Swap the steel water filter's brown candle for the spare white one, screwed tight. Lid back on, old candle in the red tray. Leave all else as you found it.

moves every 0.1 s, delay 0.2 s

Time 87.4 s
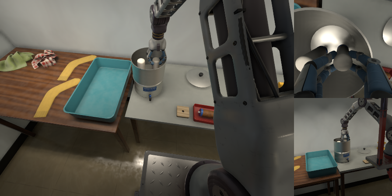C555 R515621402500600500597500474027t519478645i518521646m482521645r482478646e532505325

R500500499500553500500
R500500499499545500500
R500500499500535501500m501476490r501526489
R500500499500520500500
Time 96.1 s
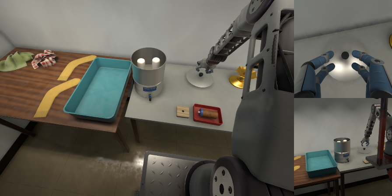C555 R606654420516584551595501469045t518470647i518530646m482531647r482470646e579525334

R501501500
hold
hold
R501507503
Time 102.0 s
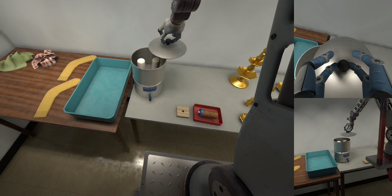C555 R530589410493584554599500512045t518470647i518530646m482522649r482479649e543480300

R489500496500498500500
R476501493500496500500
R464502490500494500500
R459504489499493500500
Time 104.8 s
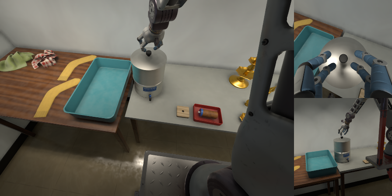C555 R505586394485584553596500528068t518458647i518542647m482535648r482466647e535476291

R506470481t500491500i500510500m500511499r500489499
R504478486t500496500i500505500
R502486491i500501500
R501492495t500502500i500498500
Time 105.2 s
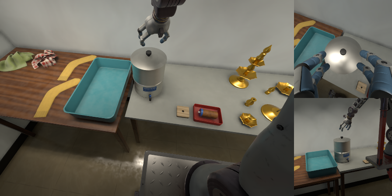C555 R507576388485584553596500528088t518448647i518552647m482547647r482453646e539470279

R501495497t500503500
Rt500503500i500497500
R500499500i500497500
hold
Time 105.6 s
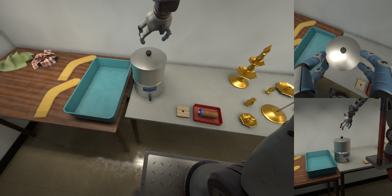C555 R508573386485584552596500528084t518451647i518551647m482548647r482452646e540469276

hold
hold
hold
hold
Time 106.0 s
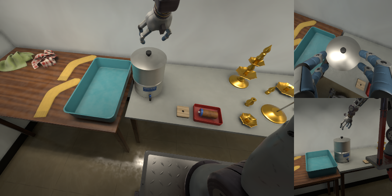C555 R508573386485584552596500528081t518452647i518549647m482548647r482452646e540469276

hold
hold
hold
hold
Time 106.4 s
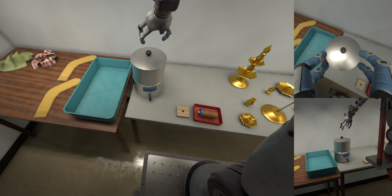C555 R508573386485584552596500528081t518452647i518549647m482548647r482452646e540469276

done
